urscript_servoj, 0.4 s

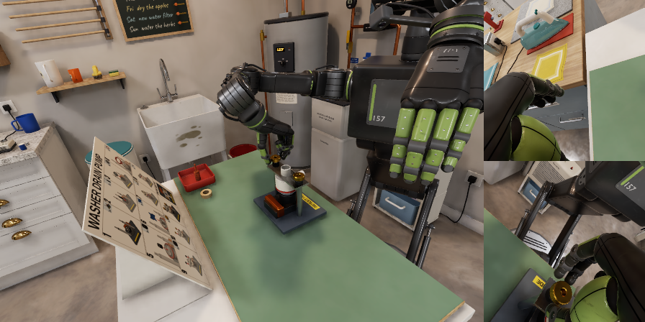R joints 105 41 -96 82 134 -113 -116, 418 -221 158, 1 2 -100, -96 27 0, 30, tips 15 24 124, 24 69 125, 6 69 125, -10 40 66, -21 39 60. L joints 101 24 -59 90 65 -108 55, 527 94 304, 0 0 -100, -100 0 0, 96, tips 15 12 123, 21 -106 124, 4 -106 125, -13 -107 122, -28 -104 102. Torso joints 404. Base. Camera 911 131 496, -62 -61 -49, -64 76 -12
servoj([1.8325, 0.7212, -1.6793, 1.4356, 2.3412, -1.9656, -2.0167]) # right
rq_move(175) # right
set_thumb([0.015, 0.024, 0.124]) # right
set_index([0.024, 0.069, 0.125]) # right
set_middle([0.006, 0.069, 0.125]) # right
set_ring([-0.010, 0.040, 0.066]) # right
set_little([-0.021, 0.039, 0.060]) # right
servoj([1.7643, 0.4133, -1.0277, 1.5677, 1.1331, -1.8901, 0.9678]) # left
rq_move(0) # left
set_thumb([0.015, 0.012, 0.123]) # left
set_index([0.021, -0.106, 0.124]) # left
set_middle([0.004, -0.106, 0.125]) # left
set_ring([-0.013, -0.107, 0.122]) # left
set_little([-0.028, -0.104, 0.102]) # left
set_torso([0.404])
set_base([0.000, 0.000, 0.0000])

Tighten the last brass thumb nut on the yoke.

servoj([2.0629, 0.5511, -2.0282, 1.4900, 2.2830, -2.0011, -2.6686]) # right
rq_move(176) # right
set_ring([-0.010, 0.041, 0.066]) # right
servoj([1.7627, 0.4122, -1.0287, 1.5677, 1.1321, -1.8889, 0.9687]) # left
